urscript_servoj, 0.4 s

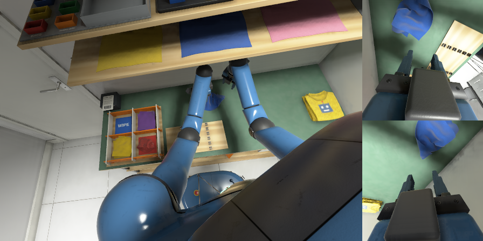R joints -8 35 76 -1 -103 -127, 654 -139 208, 14 0 -99, 70 71 10, 50. L joints -21 37 68 0 -105 -59, 608 17 184, 0 1 -100, -98 -18 0, 50. Torso joints 744. Base. Camera 112 103 1044, 39 6 -92, -10 -99 -11
servoj([-0.1411, 0.6113, 1.3207, -0.0205, -1.7937, -2.2222]) # right
rq_move(120) # right
servoj([-0.3623, 0.6450, 1.1913, -0.0079, -1.8349, -1.0302]) # left
rq_move(120) # left
set_torso([0.744])
set_base([0.000, 0.000, 0.0000])

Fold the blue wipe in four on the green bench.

servoj([-0.1451, 0.6263, 1.2945, -0.0203, -1.7917, -2.2445]) # right
servoj([-0.3506, 0.6427, 1.1997, -0.0042, -1.8402, -1.0582]) # left
set_base([0.000, 0.000, 0.0003])
